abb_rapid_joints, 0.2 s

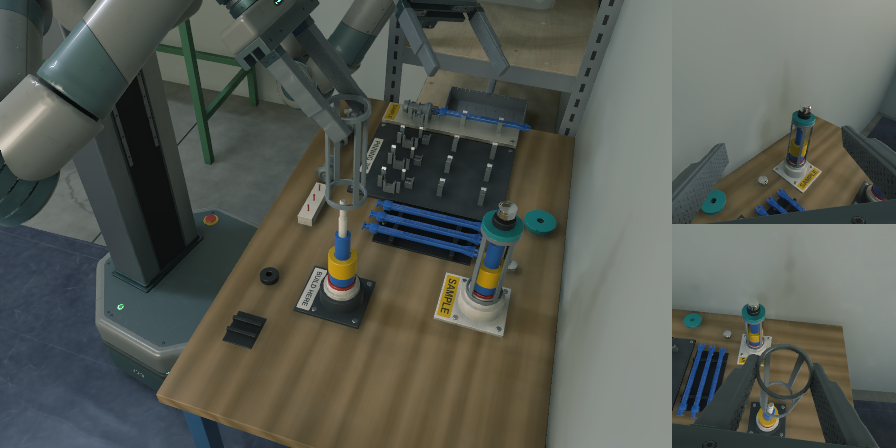R joints 75 47 -47 124 -121 101 53, 652 -249 371, 67 8 -73, 13 -99 1, 57. L joints 36 -14 7 119 28 -97 167, 703 52 303, 71 -61 -35, -57 -79 23, 128. Torso joints 738. Camera 939 -780 787, -35 61 -71, 87 50 1
T_ROB_R: MoveAbsJ [74.8,46.6,-46.5,123.7,-120.6,100.9,52.7], vmax, fine, tool0;
T_ROB_R: g_MoveTo 56.9;
T_ROB_L: MoveAbsJ [35.6,-13.9,7.0,119.2,28.4,-96.8,166.5], vmax, fine, tool0;
T_ROB_L: g_MoveTo 128.0;
Set_torso [738.4];

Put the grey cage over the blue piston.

T_ROB_R: MoveAbsJ [73.5,47.5,-48.1,125.7,-121.2,99.1,54.4], vmax, fine, tool0;
T_ROB_R: g_MoveTo 52.0;
T_ROB_L: MoveAbsJ [35.7,-13.9,7.0,119.2,28.3,-97.0,166.6], vmax, fine, tool0;
Set_torso [737.1];
